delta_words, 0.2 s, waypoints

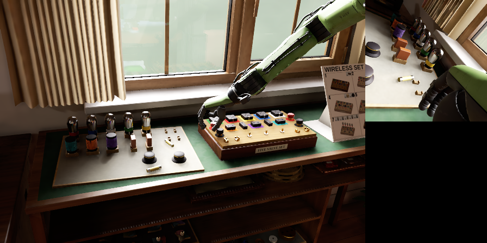R 112 487 997, -13 99 3, -93 -13 35, 22, tips 13 31 123, 24 68 125, 6 68 125, -10 40 66. Base. Camera 569, 1 43 91, 100 -3 0

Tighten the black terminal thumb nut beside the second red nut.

R right 6 down 2 away 8 tipright 1 open 15t496485502i501499500m500500500r500501499 B500500499
